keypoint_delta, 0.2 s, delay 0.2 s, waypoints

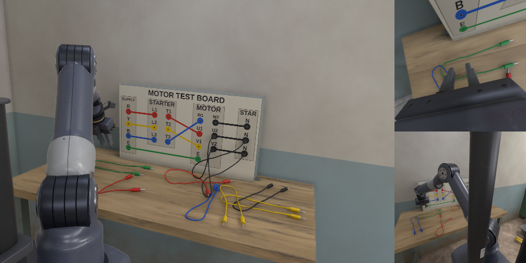R -357 390 1264, 15 88 45, 95 0 -31, 28. Base. Camera 503, 1 25 97, 100 -5 0

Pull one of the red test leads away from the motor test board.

R547498482504503496502503492 B500500500
